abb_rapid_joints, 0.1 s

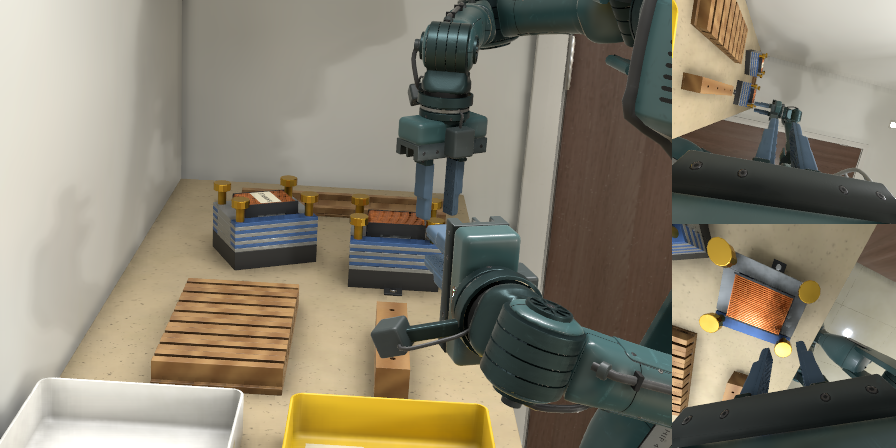R joints 63 67 -75 137 76 -91 134, 304 -233 114, 0 0 -100, -91 -42 0, 34. L joints 7 40 3 100 128 -81 17, 410 212 219, 9 -100 1, 1 1 100, 17. Torso joints 428. Base. Camera 646 1118 553, -15 -94 -32, -99 14 5
T_ROB_R: MoveAbsJ [62.6,66.6,-74.7,136.9,75.6,-90.8,133.9], vmax, fine, tool0;
T_ROB_R: g_MoveTo 33.5;
T_ROB_L: MoveAbsJ [6.8,39.5,3.0,99.8,128.2,-80.8,17.1], vmax, fine, tool0;
T_ROB_L: g_MoveTo 16.9;
Set_torso [428.1];
Set_base [0.0,0.0,0.0];

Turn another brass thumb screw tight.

T_ROB_R: MoveAbsJ [63.9,68.3,-74.2,137.5,77.4,-90.9,105.7], vmax, fine, tool0;
Set_base [0.1,0.0,0.0];
